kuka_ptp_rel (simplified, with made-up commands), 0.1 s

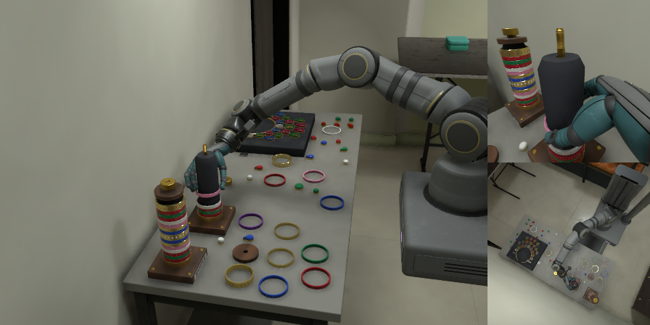R joints 30 67 23 62 49 59 -57, 610 27 103, -22 72 -66, 92 38 10, 51, tips 15 8 105, 18 68 106, 3 75 105. Torso joints 537. Base. Camera 262 980 709, 23 -85 -48, -97 -24 -4

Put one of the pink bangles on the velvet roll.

PTP_REL {A1 -0.10, A2 0.71, A3 -0.02, A4 -0.46, A5 -0.04, A6 -0.09, A7 -0.26}
GRIP(36.2)
